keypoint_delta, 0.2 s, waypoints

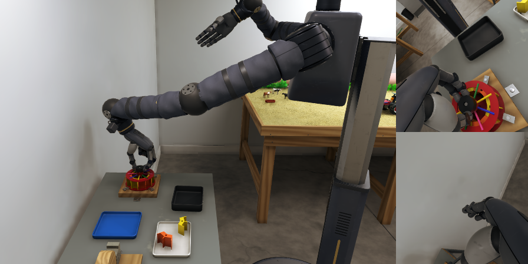R 27 109 1318, -72 47 -51, -36 38 85, 96, tips 15 -12 123, 21 106 124, 4 106 125, -13 107 122, -28 104 102. L -197 533 999, -12 99 -1, -99 -12 -3, 21, tips 13 -28 124, 24 -65 124, 6 -64 123, -10 -40 61, -21 -40 56. Camera 1468, 1 37 93, 100 -2 0

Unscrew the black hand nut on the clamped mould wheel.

R501500499500499501501499501 L500500504519502481486499499t506467486i497516495m499513495r500500498l500500498
